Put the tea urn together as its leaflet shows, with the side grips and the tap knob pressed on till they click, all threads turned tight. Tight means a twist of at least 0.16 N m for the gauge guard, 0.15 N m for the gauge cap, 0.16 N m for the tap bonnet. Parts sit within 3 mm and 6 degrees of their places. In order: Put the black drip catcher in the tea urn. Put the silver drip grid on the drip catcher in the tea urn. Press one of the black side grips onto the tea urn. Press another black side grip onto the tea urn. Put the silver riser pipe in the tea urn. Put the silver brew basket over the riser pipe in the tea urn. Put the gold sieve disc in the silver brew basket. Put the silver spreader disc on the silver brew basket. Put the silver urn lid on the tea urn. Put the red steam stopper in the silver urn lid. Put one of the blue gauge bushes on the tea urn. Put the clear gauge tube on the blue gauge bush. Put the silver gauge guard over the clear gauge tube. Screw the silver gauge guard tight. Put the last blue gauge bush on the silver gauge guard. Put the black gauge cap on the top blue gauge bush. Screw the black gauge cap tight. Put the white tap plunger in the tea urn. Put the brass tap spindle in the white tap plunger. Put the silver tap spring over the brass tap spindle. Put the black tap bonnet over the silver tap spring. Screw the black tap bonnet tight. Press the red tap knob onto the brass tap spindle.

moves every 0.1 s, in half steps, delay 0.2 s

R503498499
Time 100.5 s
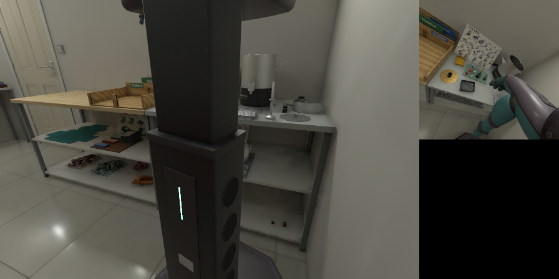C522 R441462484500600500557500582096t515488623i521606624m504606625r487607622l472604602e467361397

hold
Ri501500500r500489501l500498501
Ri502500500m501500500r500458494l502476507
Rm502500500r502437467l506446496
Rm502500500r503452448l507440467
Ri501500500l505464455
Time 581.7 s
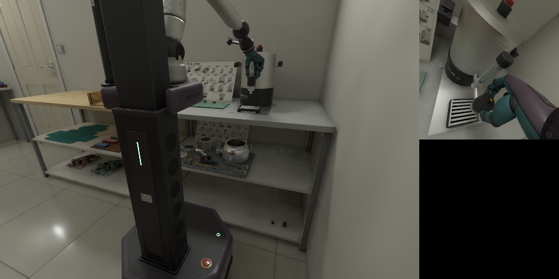C522 R555520520499600500581501559036t514522624i524573625m506573625r490540565l479539559e476411470

R500496500499596497500t503510498i499494499m500495499
R500496500499610497500t503509499i499495500m500497500r500500497l501501498
R500494500499624497500t503506499i499497500m500499500r499500497l500500498
R501494503499636497500t503505499l500500498
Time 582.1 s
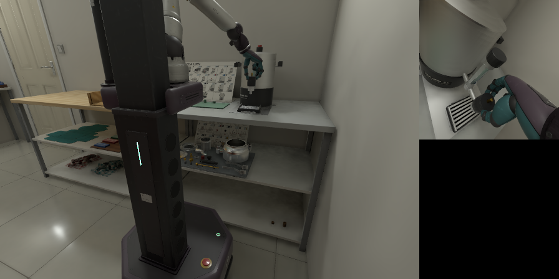C522 R555520520498600500598502519034t514523624i524572625m506572624r491540561l479539555e460419489

R501496503499642497500t503504499i500498499m500500501r500501499l500501499
R502496501499646497500t503503500l500501500
R501498498498646499500t503502500i500499500r500501502l500500501
R501498496498628499500t501501500m500499499r500500501
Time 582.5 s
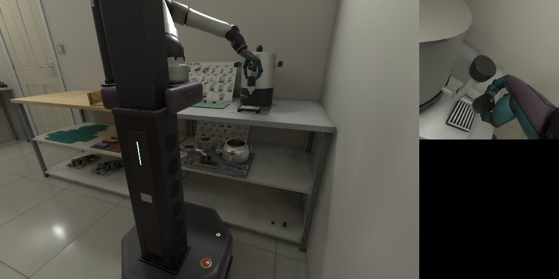C522 R555520520499600501586502449036t514522624i524572625m506573625r490540559l479540553e447445513

R499500496497582501500t500501499i500499500r500499500l500500499
R499500496497522501500t499499500i500502500m500501500l500500499
R499500496499454502500t500497500i500504500m500504500r500500499
R501498496500402500500e428448471
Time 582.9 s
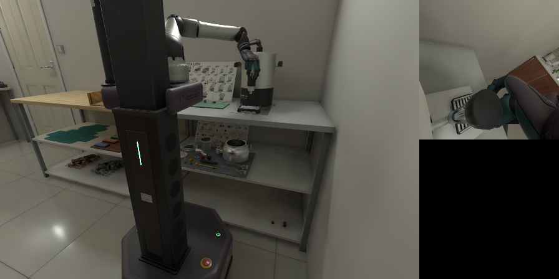C522 R555520521500600501533500405037t514520624i524572625m506573625r490541560l479540554e458460522

R499498497500372500500m500502500
R499498497499360497500r500500502l500500502
R499500497499356497500t501500500
R499500496499360497500
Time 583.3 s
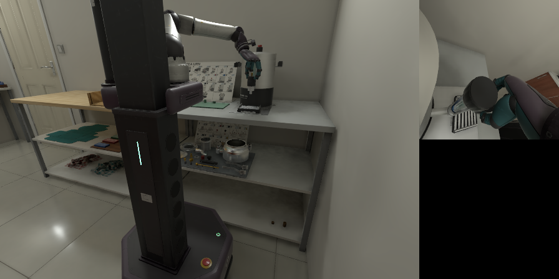C522 R555520521499600501566501425044t514518624i524576625m506577625r490541559l478540553e450453518

R499500496501372498500t501500500r500500502l500500502
R499500497501384498500
R501498498503398497500r500500502e615386345
R500494500503410497500r500500502l500500502
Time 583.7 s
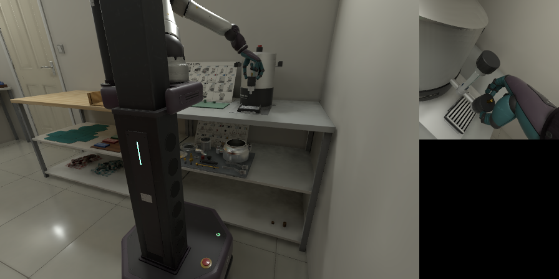C522 R555520520498600499600502493044t515518624i524576625m506577626r491541561l478540555e452429500

R501492498503420497500e601444374
R501490498503424497500r500500502e589462391
R503490499503440497500t500502500i500499500m500498499r500500502l501499502
R503490499503466497500t501508500i499496500m500495499r499500500l501499500
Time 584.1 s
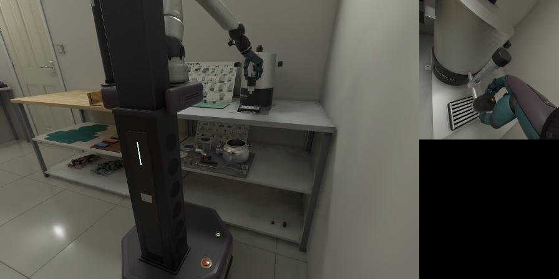C522 R555521520498600499589502545044t515518624i524576625m506577626r491540564l478540558e470413477

R500494500503502499500t500502500i500499500m500499500r500500501l501500501
R498498499500536500500t500508499i500495499m500496499r500500499l500500499e462508537
R498500499500558500500t501515497i499492499m500494499r500500497l500500497
R500498500500570500500t502517496i499491498m500492498l501500497e411534598
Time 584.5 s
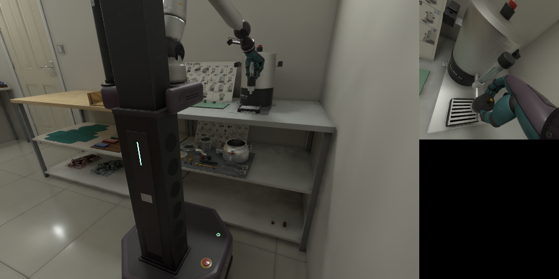C522 R555520520500600500576500565038t515521624i523574626m506574625r490540565l479539559e478410468

R501498498500582500500i499491498m500492498r500500497l501501497
R501498498499594497500t503513498i499492499r500500497l501501498
R500496500499608497500t503511498i499494499m500494499l500500498
R500494500499622497500t502510498i499495499m500496499r500500497l500500498
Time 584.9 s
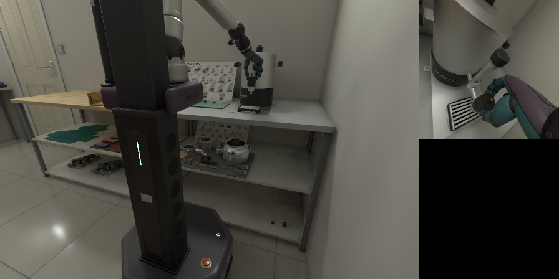C522 R555520520498600500594502534035t514523624i524572625m506572625r490540562l479540556e465415482

R500494500499632497500t501508499i499496500m500497500l500500498
R500496500499640497500t501506499i500497500m500498500r500501498l500501498
R500496500499644497500t502506499i500498500
R501498498498646499500t503504499r499502500l500501500
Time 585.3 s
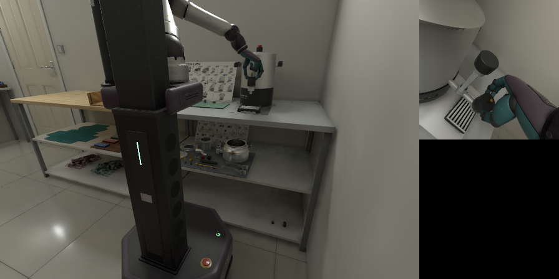C522 R555520520498600500596502471036t514522624i524572625m507572625r490540559l479540553e447438508

R501498498497636501500t503503500i500499500m499498500r499501502l500500502
R501500496497596501500t503502500m499498499r500500503l500499503
R501500496497554501500t502502500r500499503
Rt501501500m500498499r500499503l501499502
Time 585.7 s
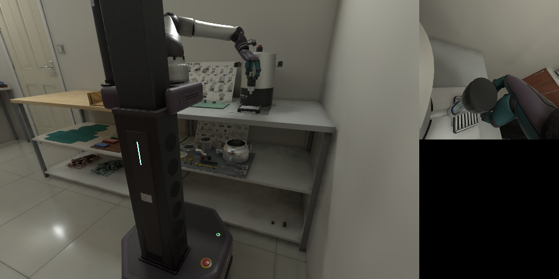C522 R555520521500600501546501411037t515521624i524573626m506574626r490542558l478541553e454459522

Rl501500502
Rr500500502
Rl500500501
R501500498500498500500t500501500i499500500m500499500
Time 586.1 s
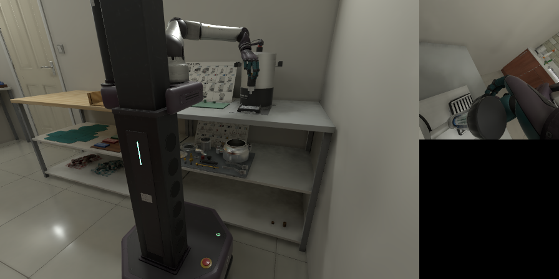C522 R555520521500600500524500403037t515520624i524572626m506573625r490541562l479540556e460463523

R501500498500494500500t500499500i500501500m500501500r500500499l500500499
R501500498502464501500t500498500i500503500m500503500
R501500498502422501500t500497500i500504500m500504500
R499498497500386500500e413436463
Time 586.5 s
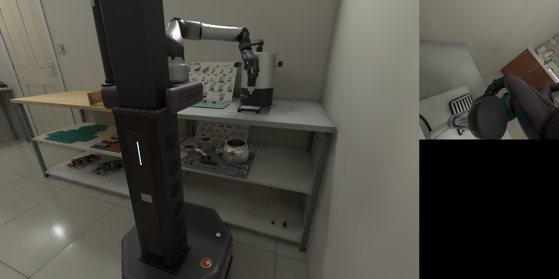C522 R555520521500600500525500403038t515520625i523573626m506573625r490541563l479540557e460462523

R499498497500366500500i500502500m500501500r500500501l500500501
R499498496499358497500r500500502l500500502
R499498496499356497500
R499500496499364497500i500499500r500500502l500500502
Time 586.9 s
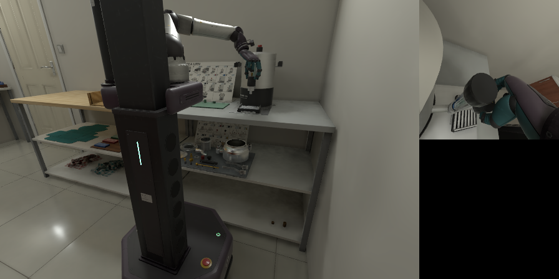C522 R555520521499600501570501429044t514517625i524577626m506577625r490541562l478540556e449453518

R499500497501378498500r500500502
R499500497501390496500
R501496498503402497500e615390345
R500492500503414497500l501499501
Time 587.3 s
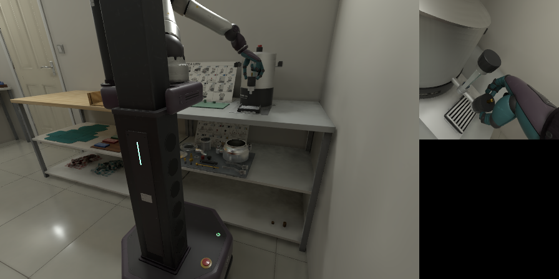C522 R555520520498600499600502498044t514517625i524576626m506577625r490541565l478540559e452428499

R500490500503422497500e601446374
R501490498503426497500t501503500i500497500m500498500e588466393
R503490499503446497500t501504500m500499500
R503492499503472497500t501510498i500494499m500496499r500500498l500501498
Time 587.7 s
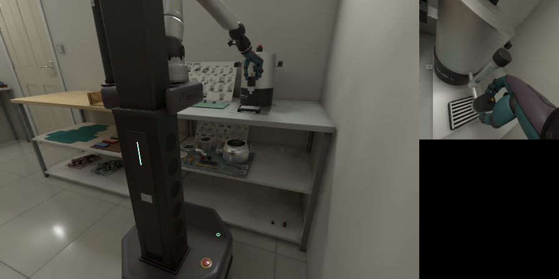C522 R555521520498600499588502547044t514517625i524576626m506577625r490541566l479539560e471413477

R500494500503508499500t501516497i499492498m500493498r500500497l501500497
R500498500502540501500t501514497r500500497l501500497e456510546
R500498500500562500500t500511498i499495499m500497500r500500497l501500497e427522581
R501498498500572500500t501511498i499495499r500500497
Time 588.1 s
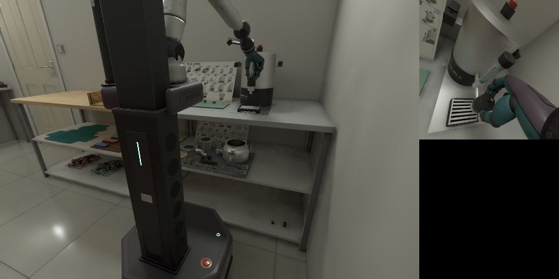C522 R555520520500600500576501564036t515521624i524573625m506572624r490541564l479539558e477411469

R501498498500586500500t502512498i499494499r500500497l500500498e384568633
R503496499499598497500i499493499m500495499r500500497l500500498
R503494499499610497500t502510498i499494499m500497499l500500498
R502494501499624497500t501509499i500495500r500501497l500501498
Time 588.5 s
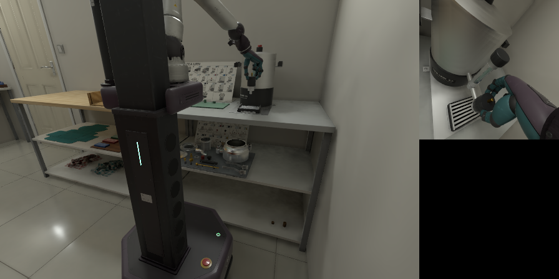C522 R555520520498600500595502532035t514522624i524572625m506572625r490540560l479539555e465416483

R500494500499636497500t501507499i500496500m500499500
R501496498499642497500t502506499i499497500l500501499
R501496498496646499500t502505499i499498499m501500500r499501500l500501500
R501498496498646499500t502503500m500499500r499501502l500500502
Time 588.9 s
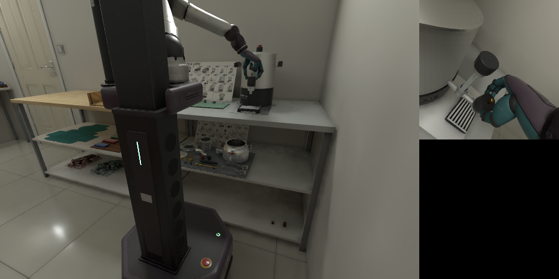C522 R555520520498600501594502467036t514521624i524572626m506572625r490541557l479540552e447440509

R499498496496628501500t501502500i500499500m500499500r500500501l500500501
R499500496497582501500t499500500r501499499l500500499
R499500496497522501500t499498500i500501501m500501500l500500499
R499500496499454502500t500496500i500504500m500503500r500500499
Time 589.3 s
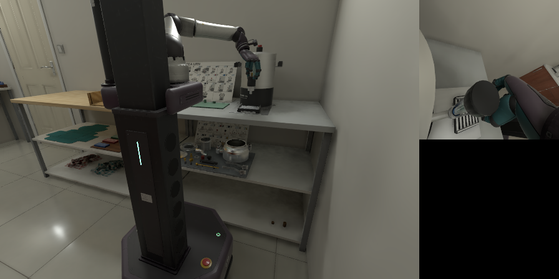C522 R555520521500600501543501410036t515522624i524572625m506573625r490542558l478541553e455460522

R499500496500402500500e423448471
R499498497500372500500m500501500
R499498497500360500500r500499502l500500502
R499498496499356497500r500498503l500500503
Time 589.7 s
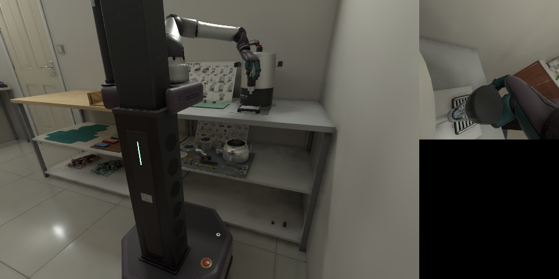C522 R555520521499600501551501414043t515518624i524576626m506576625r490541557l478541552e454458521

R499500496501360498500r500499506l501499503
R499502496501374496500m500501500r500500504l500500503
R499502496501386496500l500500502
R499498497501398496500r500500502l500500502
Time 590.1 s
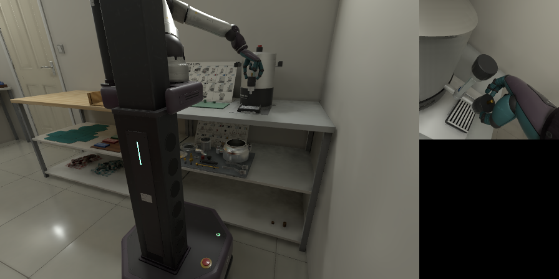C522 R555520520498600500597502475044t515518624i524577626m506576625r490539561l478540555e448436507

R498494499501410496500r500500503l501499503e613414353
R500490500503420497500e600442370
R501490498503424497500e589464389
R503490499503438497500t500502500i500498500m500499500
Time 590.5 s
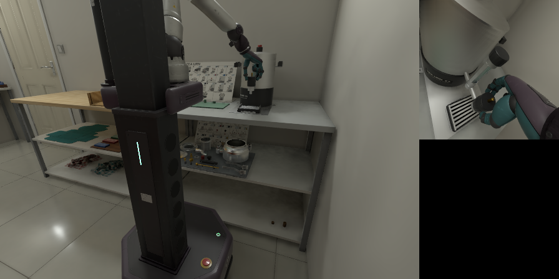C522 R555521520498600499594502534044t515517624i524577626m506577626r490540564l478540558e466415483

R503490499503464497500t501508499i499495499m500496499r500501499l500500499
R500494500503498499500t500502500i500498500m500498500r499500500l500499500
R498498499500532500500t501508499i499495499m500496499r500500499l500500499e465506534
R498500499500554500500t501514497i499493499m500494498r500500497l501500497
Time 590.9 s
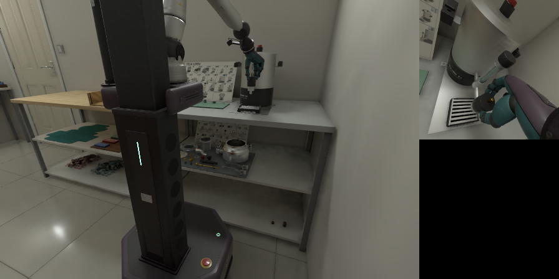C522 R555520520500600499576501565040t515520624i524574625m506575625r490540565l479539559e478411468

R500498500500566500500t502513498i499494499e416530594
R500498500500578500500t502512498m500496499r500500497
R502498501500592500500t503513498i499492499m500495500r500500497l500500498
R502496501499604497500t502510498i500494499m500497500l500500498
